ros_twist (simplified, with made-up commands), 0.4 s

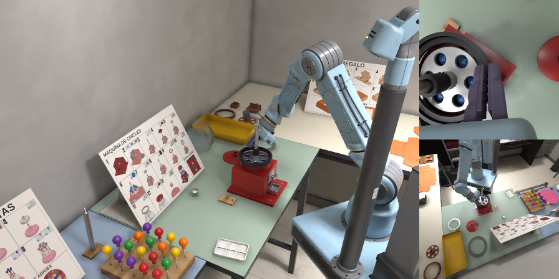R 494 211 157, 7 64 -76, 99 -12 -2, 3. Base. Camera -616 843 918, 80 -33 -50, -38 -92 0

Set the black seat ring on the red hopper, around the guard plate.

twist: {linear: {x: 0.000, y: 0.000, z: -0.021}, angular: {x: 0.00, y: 0.00, z: 0.00}}
gripper: {position: 0.000}
cmd_vel: {linear: {x: 0.000, y: 0.000}, angular: {z: 0.000}}
